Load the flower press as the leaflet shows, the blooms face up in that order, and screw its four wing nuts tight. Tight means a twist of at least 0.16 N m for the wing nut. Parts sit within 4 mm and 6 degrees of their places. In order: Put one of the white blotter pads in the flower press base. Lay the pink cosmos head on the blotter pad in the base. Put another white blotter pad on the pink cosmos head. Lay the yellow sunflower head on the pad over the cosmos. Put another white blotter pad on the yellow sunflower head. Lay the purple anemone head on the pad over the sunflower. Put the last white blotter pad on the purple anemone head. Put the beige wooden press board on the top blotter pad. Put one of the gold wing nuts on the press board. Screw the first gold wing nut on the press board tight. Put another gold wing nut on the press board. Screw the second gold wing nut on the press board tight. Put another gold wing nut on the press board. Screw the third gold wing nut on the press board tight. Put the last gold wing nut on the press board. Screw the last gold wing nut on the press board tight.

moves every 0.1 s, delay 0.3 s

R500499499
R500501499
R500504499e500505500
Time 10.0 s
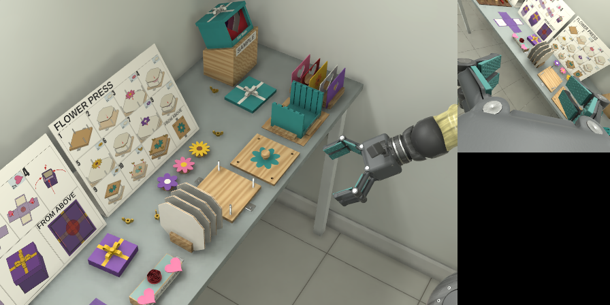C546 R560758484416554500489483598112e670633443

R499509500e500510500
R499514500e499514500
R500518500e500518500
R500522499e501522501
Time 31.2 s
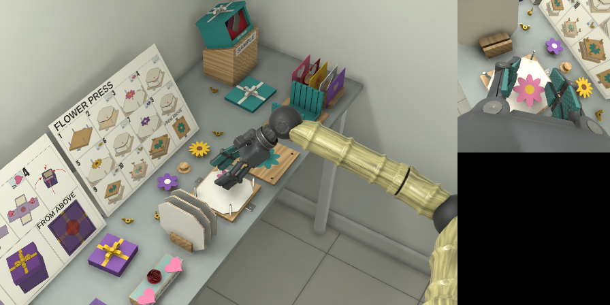C546 R498814536430570488479496598058e640794479

hold
hold
hold
R497501498499505501500
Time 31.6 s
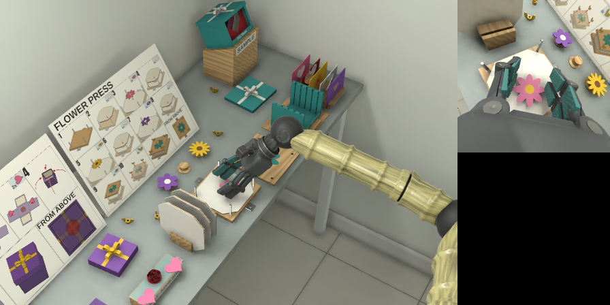C546 R500821535430570487479497598058e642795478

R494501498498509502500
R492501497498512502500
R492501498498513502500
R494502498499510502500
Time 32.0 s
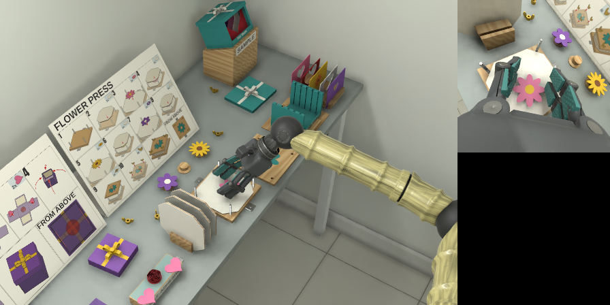C546 R499821535429570488482498598058e642796477

R497503498499506501500
hold
R500501499500501500500
hold
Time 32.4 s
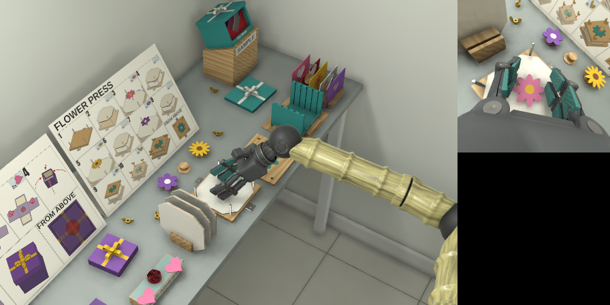C546 R496821535426567499498500600058e644796477

hold
R499501499499500500512
hold
R500501499
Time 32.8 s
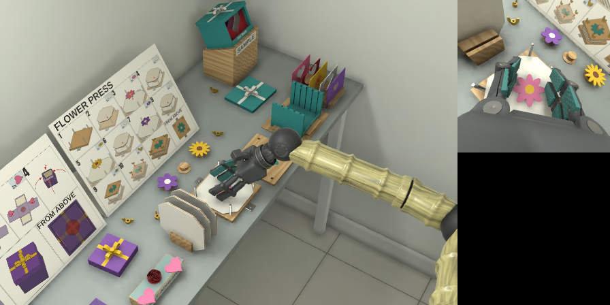C546 R496822535426567501501500600058e644796476

hold
R500499499
R500491499
R499482498
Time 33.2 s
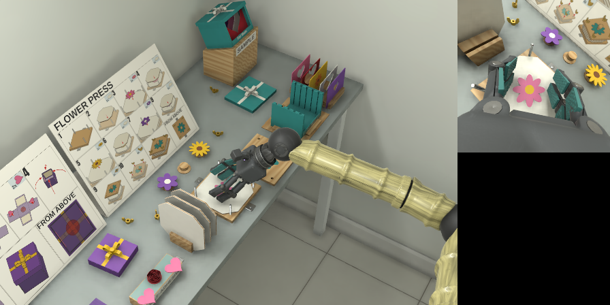C546 R496822535426567500501501600070e644796476

R499475498
R499474498
R499478497
R499485497
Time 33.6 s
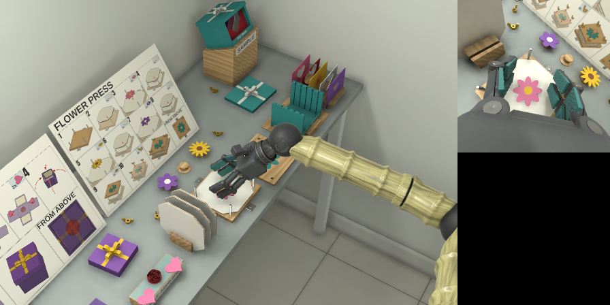C546 R496815535426567500501501600070e643795477

R499493498
hold
hold
R504496487500504499460
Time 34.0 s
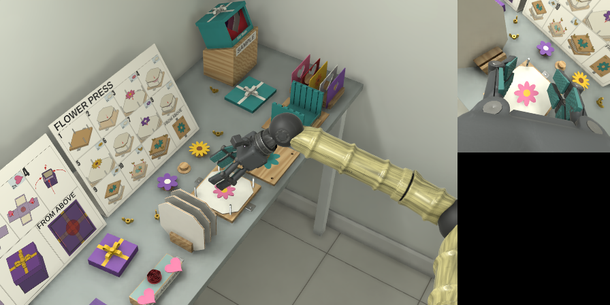C546 R495808534426567500501501600070e642794478

R509492474500508499460
R514487462500511498460
R516485454500514498470
R516484450500515497500
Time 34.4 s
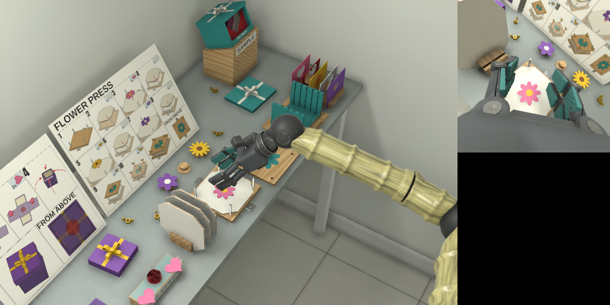C546 R497807531427568503505501600056e643794477

R516484449499515497500
R514484449499516497500
R510486450499516497500
R501492454499514497500
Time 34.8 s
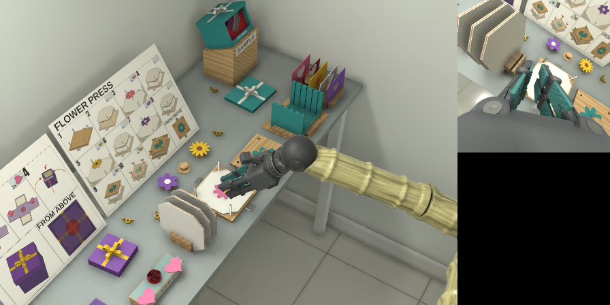C546 R504801513431570519526500597015e653797472

R494497461499512498500
R491501473499509498500
R493503485498506498500
R497504497498503499500
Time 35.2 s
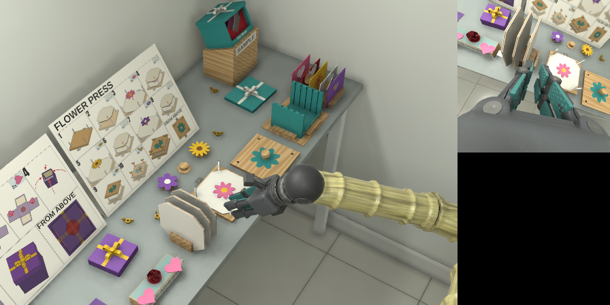C546 R507795491439572533547500588015e655796471

hold
hold
hold
R499498495501500500500
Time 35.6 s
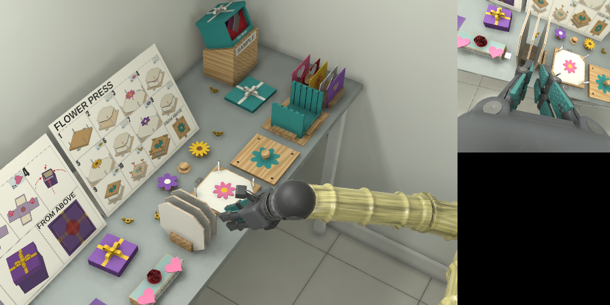C546 R505796486443573537554500584015e651793474

hold
R498498495
B500500499
R498500498 B500500498
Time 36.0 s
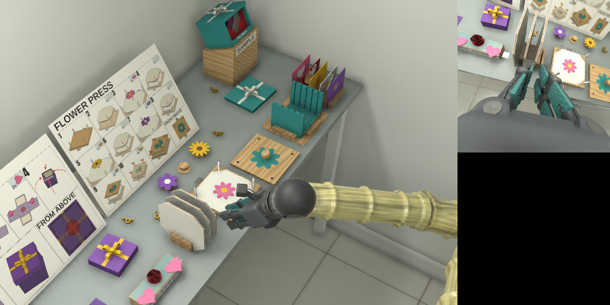C546 R505796486443573537554500584015e650793474

B500500497
R498501500 B500500495
R497502501499499500500 B500500494
R495502500 B500500493
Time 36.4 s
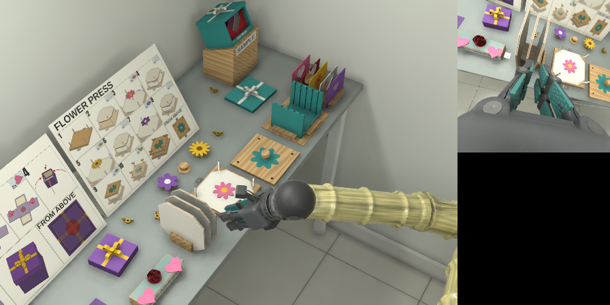C546 R505795485443573537554500584015e650792475

R493500497500499500500 B500500492
R491498494501498500500 B500500492
R490498492 B500500491
R489498492500498500500 B500500489
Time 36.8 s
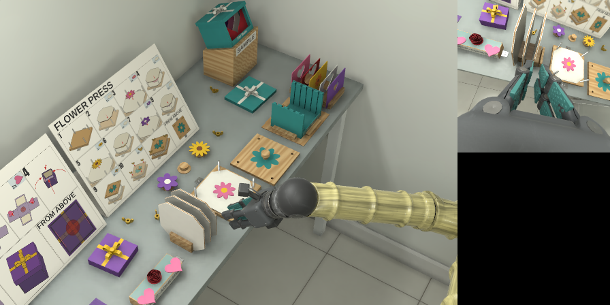C546 R507796487443573537555500583015e653792474

R488499493 B500500488
R487500493500498500500 B500500487
R486501493500498500500 B500500486
R485500493500497500500 B500500486
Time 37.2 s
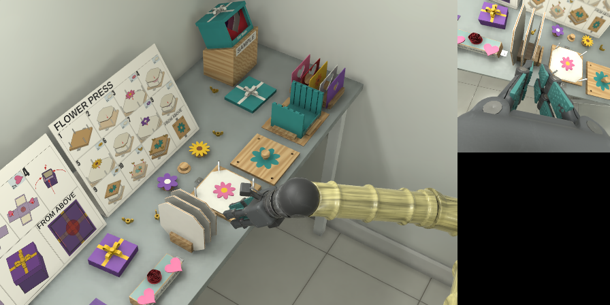C546 R508796487443573538555500583015e654790475

R483499491500497500500 B500500485
R481498489500497500500 B500500484
R481499488500497500500 B500500483
R480499488500497500500 B500500482
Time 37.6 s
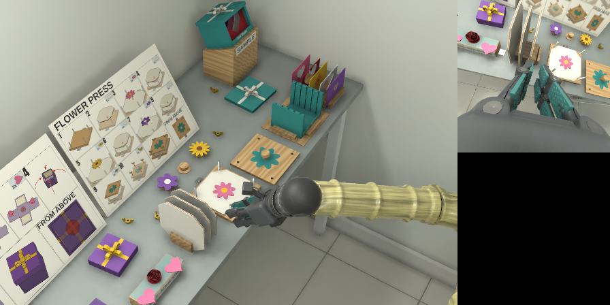C546 R509796488444573538556500583015e656786476

R479499489500497501500 B500500481
R478499489500496501500 B500500480
R477500488500496500500 B500500480
R475499487500496500500 B500500480
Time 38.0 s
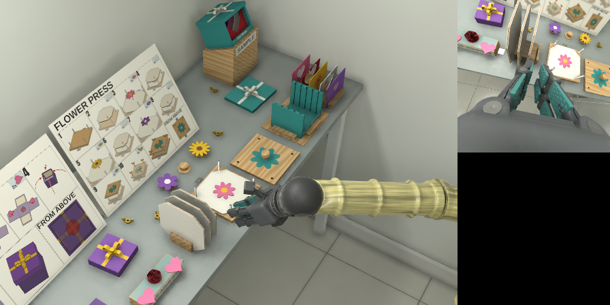C546 R510796488444573539557500582015e658781478

R474499486500496500500 B500500479
R475499486500496500500 B500500478
R474499486500496500500 B500500477
R473499485500495500500 B500500477
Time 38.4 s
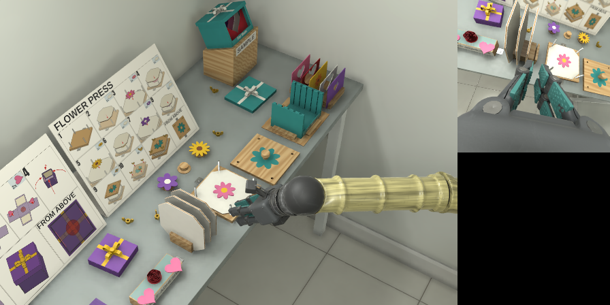C546 R510796488444573539557500582015e660775479

R471500485500495500500 B500500477
R471499485500495501500 B500500476
R471499485501496501500 B500500476
R470499484501495500500 B500500476
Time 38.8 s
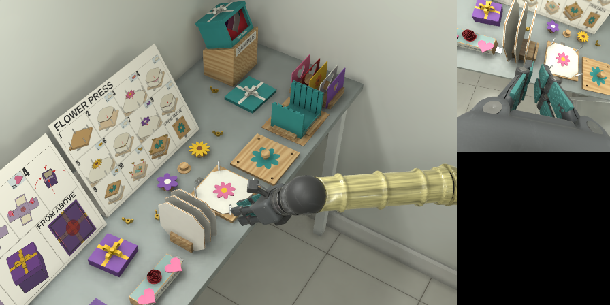C546 R512796489444574539557500582015e662765480

R469499484500495500500 B500500475
R469499484500495500500 B500500475
R470499484500495500500 B500500475
R468499484500495500500 B500500475
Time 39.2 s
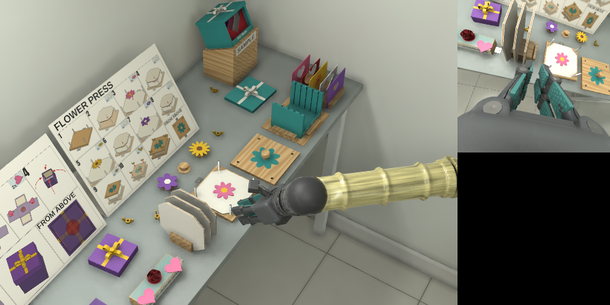C546 R512796489444573540558500582015e663758481

R468499484500495500500 B500500475
R468499483500495500500 B500500474
R468499483500495501500 B500500474
R468499484500495501500 B500500475
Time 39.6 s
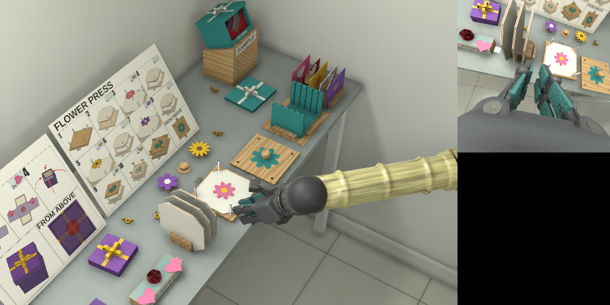C546 R512796489445573540558500582015e664750481

R467500483500494500500 B500500475
R467499483500494500500 B500500475
R468499484500495500500e469490508 B500500475
R468499484500495500500 B500500476
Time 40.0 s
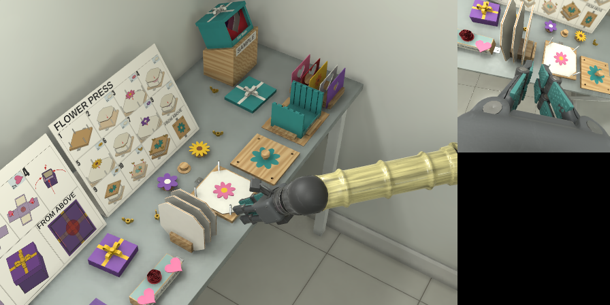C546 R513796489444573540558500581015e664742480

R468500483500495500500 B500500476
R468499483500495500500 B500500476
R470499484500495501500 B500500477
R470499485500495501500 B500500477
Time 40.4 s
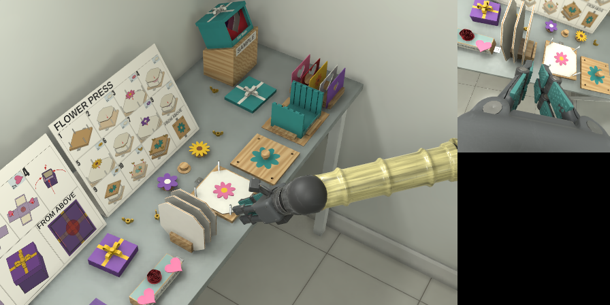C546 R512796489445573539558500582015e663737479

R470500485500495500500 B500500478
R471499485500495500500 B500500478
R471499485500495500500 B500500479
R472499486500496500500 B500500479
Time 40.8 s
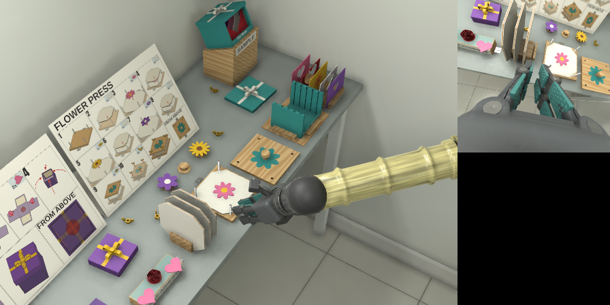C546 R512796489444573539558500582015e662732477

R473500486500496500500 B500500480
R474500487500496500500 B500500481
R474500487500496500500e477500505 B500500481
R475500487500496501500e478500504 B500500482
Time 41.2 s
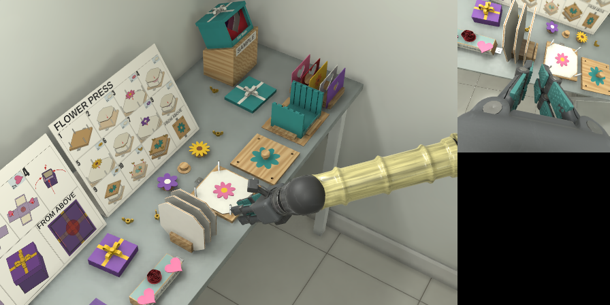C546 R511796489445573539558500582015e661728476

R476499488500496501500e479497503 B500500483
R477499488500496500500e479496503 B500500484
R478500488500496500500 B500500485
R479500489501497500500 B500500486
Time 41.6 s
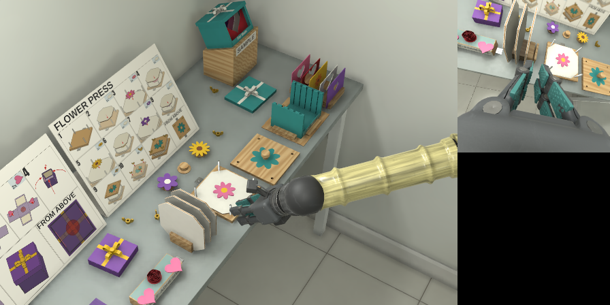C546 R511796488444573539557500582015e660727474

R480499490501497500500 B500500487
R482499491500497500500 B500500487
R483499491500497500500 B500500488
R484499491500497500500 B500500490
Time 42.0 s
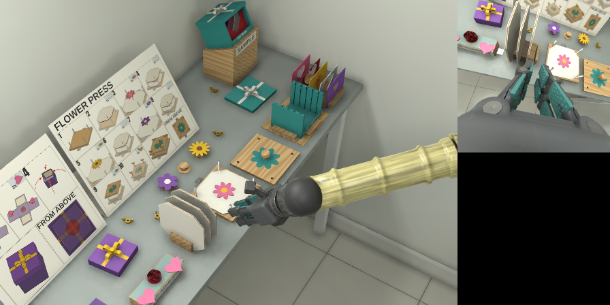C546 R510796488444573539557500582015e659725473

R484500491 B500500491
R486500493500498501500 B500500491
R488500494500498501500 B500500492
R490500494500498500500 B500500494
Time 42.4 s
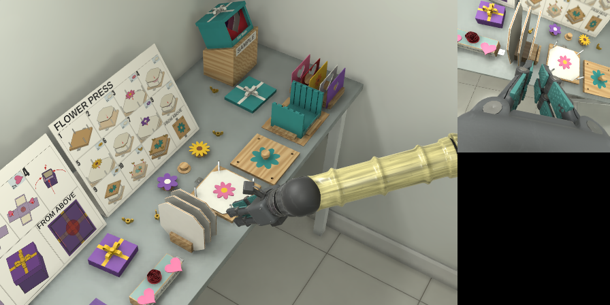C546 R509796487444573538556500583015e658724471

R490500495 B500500495
R491500495500499500500 B500500496
R493500496500499500500 B500500497
R495500497500499500500
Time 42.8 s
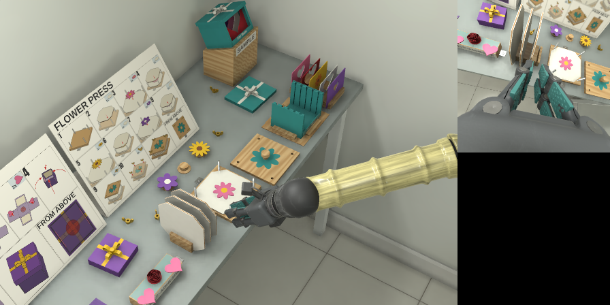C546 R507796486443573538555500583015e657724471

R495500497500499500500
R496500496500499500500 B501500500
R498500497 B502500500
R500500497 B503500500
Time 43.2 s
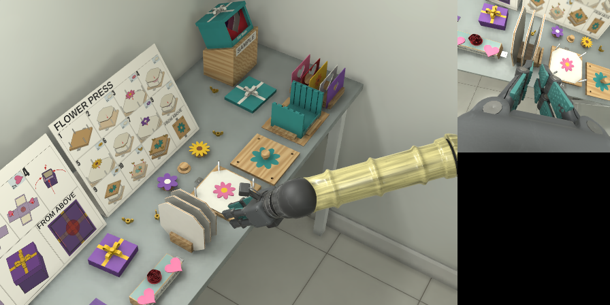C546 R506796486443573537555500584015e655723470

R501500496 B504500500
R502499494 B505500500
R503500494 B507500500
R504500493 B508500500
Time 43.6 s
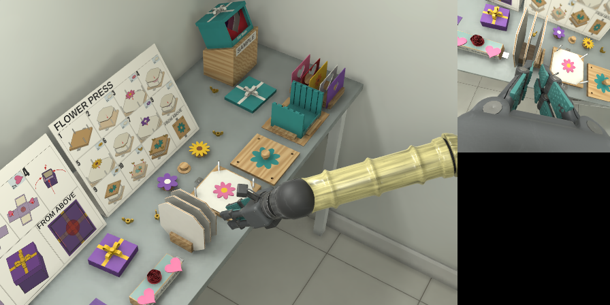C546 R505796485443573537554500584015e654723471

R504500492 B509500500
R505500491 B510500500
R505500490 B511500500
R505500489e506503500 B512500500
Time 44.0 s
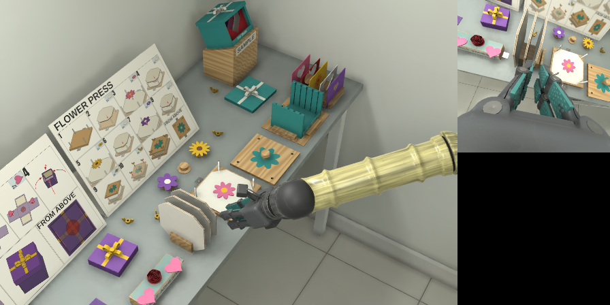C546 R505796485443573537554500584015e654723473

R506500488 B513500500
R507500488 B514500500
R507499487 B514500500
R507500487 B515500500
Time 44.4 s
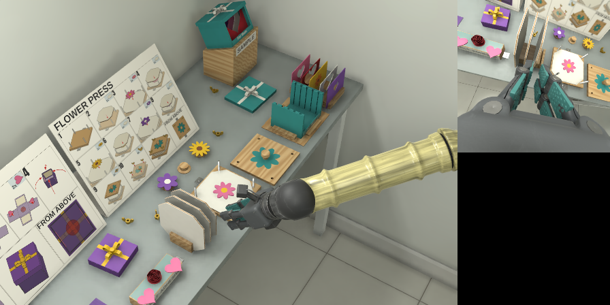C546 R505796485443573537554500584015e653723477

R507500486 B516500500
R507500486 B516500500
R508500485 B516500500
R508499485 B517500500
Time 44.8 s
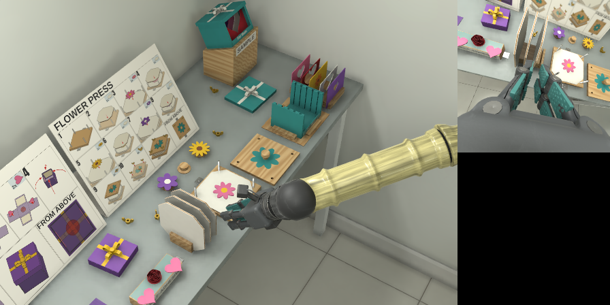C546 R505796485443573537554500584015e653723482

R508500485 B517500500
R508501485 B517500500
R509500484 B517500500
R508499485 B517500500
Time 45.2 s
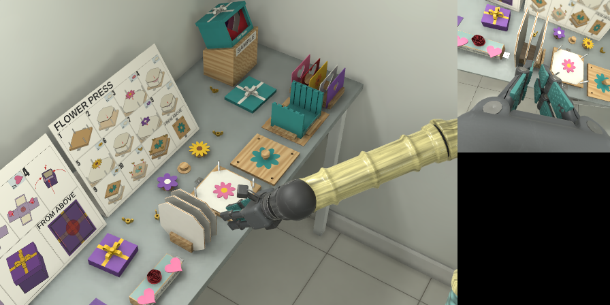C546 R505796485443573537554500584015e652723488

R507500485 B517500500
R507500486 B517500500
R508500485 B516500500
R508500486 B516500500
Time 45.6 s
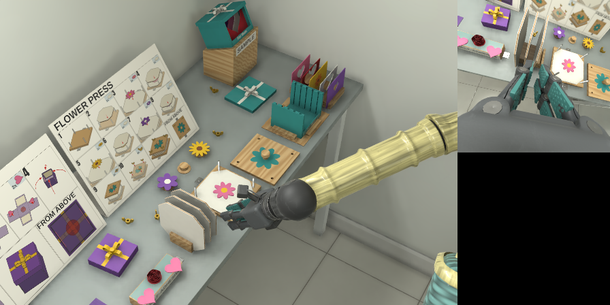C546 R505796485443573537554500584015e650722493

R507500486 B515500500
R506500488e504502500 B514500500
R507499488e504503500 B514500500
R507499488 B513500500
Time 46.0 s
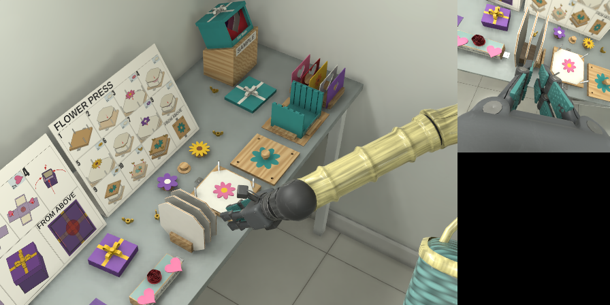C546 R505796485443573537554500584015e648722499

R505501489 B512500500
R505500490 B511500500
R505500491 B510500500
R504500491 B509500500
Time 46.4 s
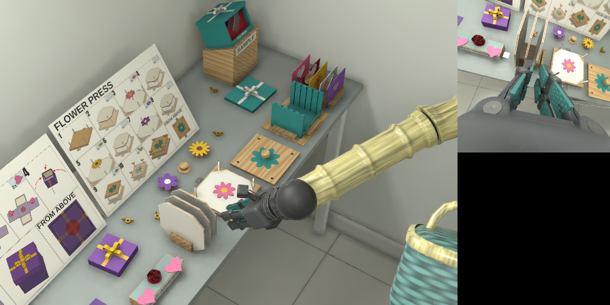C546 R505796484443573537554500584015e646722505

R503500493 B508500500
R503500494 B507500500
R503500495 B506500500
R502500496 B505500500
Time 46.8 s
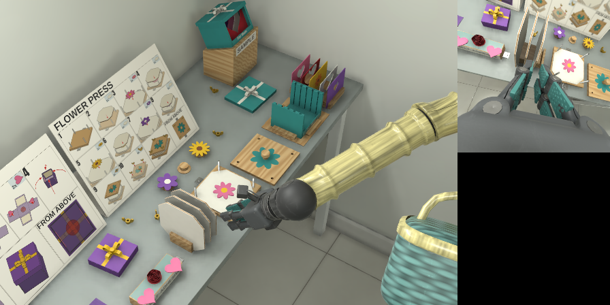C546 R505796484443573537554500584015e645722508

R501500497
R500499498 B501500500
R500499498
hold
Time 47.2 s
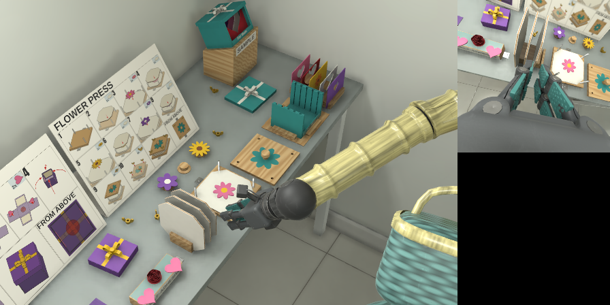C546 R505796485443573537554500584015e644722510

hold
hold
R495506504
R489513509
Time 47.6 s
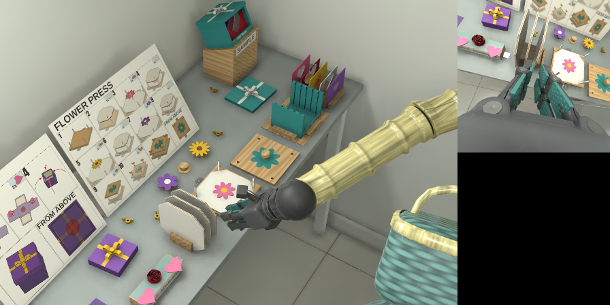C546 R505796484443573537554500584015e644722510

R486517511
R486517510
R488514508
R490512506
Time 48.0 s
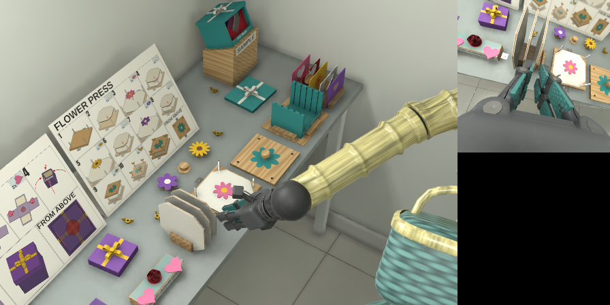C546 R501801488443573537554500584015e640724512

R493510505
R494508504
hold
hold
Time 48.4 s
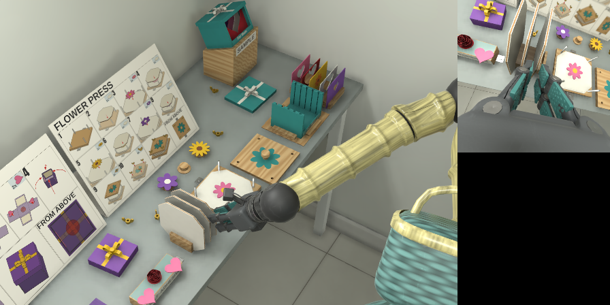C546 R497806490443573537554500584015e636727513

R500500499
hold
R499500500500500500486
hold
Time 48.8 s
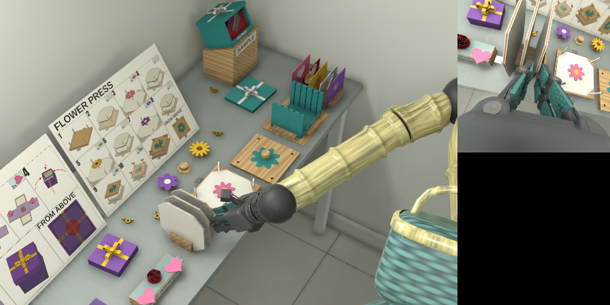C546 R496807491443573537554500584015e635728514

hold
hold
R500498500
R500486500
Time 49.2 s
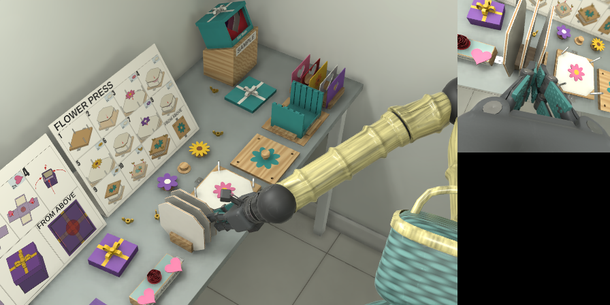C546 R496807491443573537554500584003e634728514

R501472501499500501500
R504466506493500504500
R508470514486501508500
R513487522480501511500
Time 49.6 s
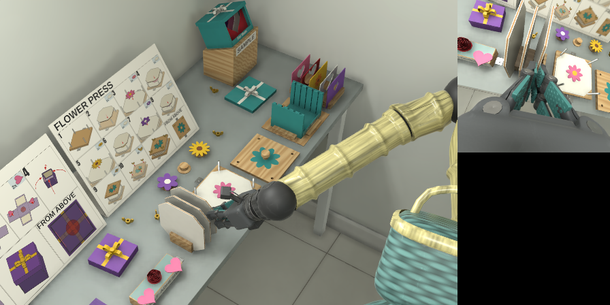C546 R496803491443573537554500584003e635726513

R515504525477501514500e552534493
R516513526475501515500e550542493
R516515526475502515500
R515514525477502514500
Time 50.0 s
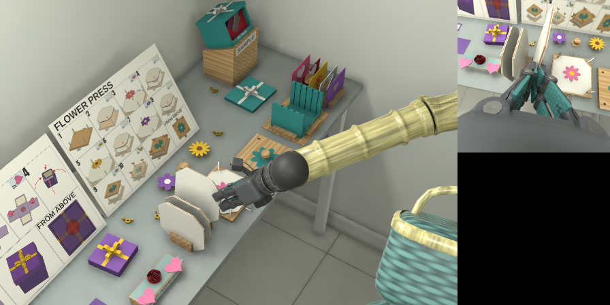C546 R500794498434572521554525580003e650726510

R514513523479501513500
R512512521481501512500
R511511518483502510500
R510509516484502509500
